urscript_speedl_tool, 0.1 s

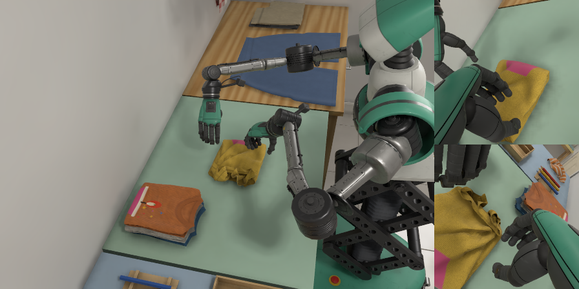R -56 958 1062, -1 100 0, -7 0 -100, 36, tips 15 21 124, 21 72 125, 4 72 125, -13 73 121, -27 75 109. L 105 955 992, 0 100 1, 66 0 -75, 36, tips 15 -21 124, 21 -72 125, 4 -72 125, -13 -73 122, -28 -75 109. Base. Camera 1067, -4 68 73, 100 6 0

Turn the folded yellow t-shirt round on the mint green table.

speedl(in_tool([0.011, -0.051, -0.003, 0.00, -0.04, -0.14]), a=5) # right
rq_move(160) # right
set_thumb([0.000, 0.000, 0.000]) # right
set_index([0.000, 0.000, 0.000]) # right
set_middle([0.000, 0.000, 0.000]) # right
set_ring([0.000, 0.000, 0.000]) # right
set_little([0.000, 0.000, 0.000]) # right
speedl(in_tool([0.048, -0.033, 0.000, 0.08, -0.03, -0.65]), a=5) # left
rq_move(158) # left
set_thumb([0.000, 0.000, 0.000]) # left
set_index([0.000, 0.000, 0.000]) # left
set_middle([0.000, 0.000, 0.000]) # left
set_ring([0.000, 0.000, 0.000]) # left
set_little([0.000, 0.000, 0.000]) # left
set_base([0.000, 0.000, 0.00])
